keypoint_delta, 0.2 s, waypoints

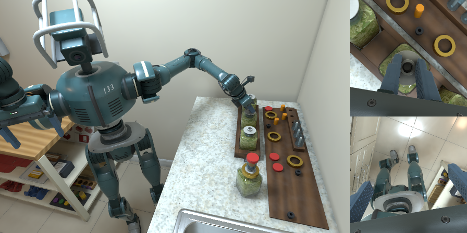R -436 365 426, 0 100 0, -96 0 -29, 110. L 300 617 803, 54 83 16, 28 0 -96, 21. Base. Camera 761, -7 61 79, 99 11 0

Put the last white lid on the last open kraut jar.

R500500500 L500501500504500486496500514 B500500500
